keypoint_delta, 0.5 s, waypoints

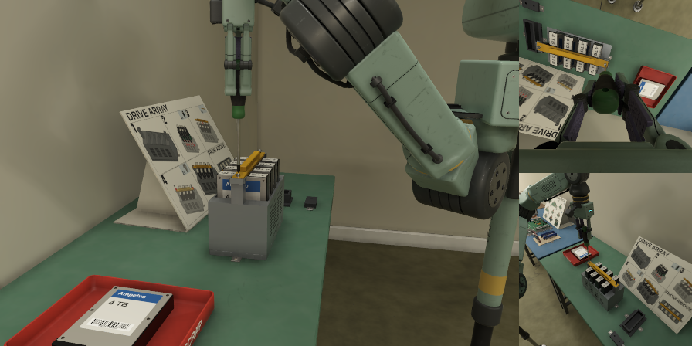R -37 48 766, -1 100 3, 5 3 -100, 31. Base. Camera 385, 0 27 96, 100 -1 0

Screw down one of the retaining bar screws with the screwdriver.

R501500498483501455518499544 B500500500
